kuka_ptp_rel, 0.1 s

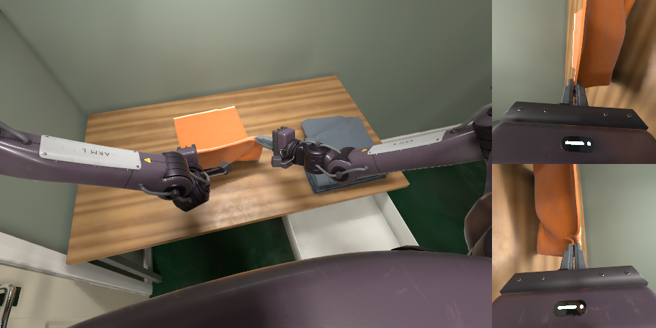R joints 69 56 -124 94 28 -9 3, 576 -185 964, 77 49 -42, 49 -1 87, 3. L joints 89 13 -131 100 -32 -68 71, 559 36 995, 87 -2 -49, -49 1 -87, 3. Torso joints 878. Base. Head -14 57. Camera 124 -19 1575, 52 -13 -84, -25 -97 0

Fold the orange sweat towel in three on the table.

R: PTP_REL {A1 -1.86, A2 -0.10, A3 0.11, A4 -0.17, A5 1.21, A6 0.10, A7 -0.69}
R: GRIP(2.5)
L: PTP_REL {A1 -1.27, A2 -0.51, A3 -0.94, A4 0.15, A5 0.82, A6 -1.12, A7 0.43}
L: GRIP(1.9)
